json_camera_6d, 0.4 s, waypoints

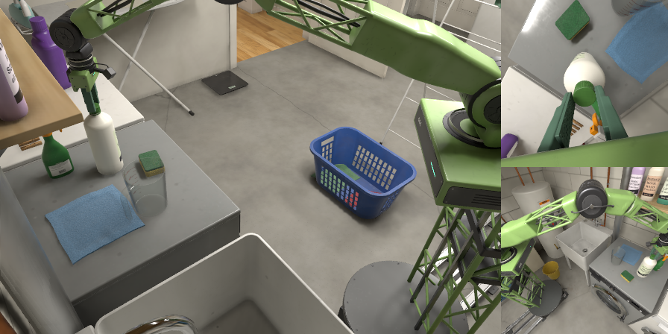R -473 -180 1226, -3 74 67, 4 67 -74, 33. Base. Camera 935, 2 -75 -66
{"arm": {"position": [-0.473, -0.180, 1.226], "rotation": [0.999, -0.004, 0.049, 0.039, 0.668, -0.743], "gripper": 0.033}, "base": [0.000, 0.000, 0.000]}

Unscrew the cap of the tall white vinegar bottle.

{"arm": {"position": [-0.473, -0.177, 1.228], "rotation": [0.999, -0.003, 0.047, 0.037, 0.668, -0.743], "gripper": 0.000}, "base": [0.000, 0.000, 0.000]}
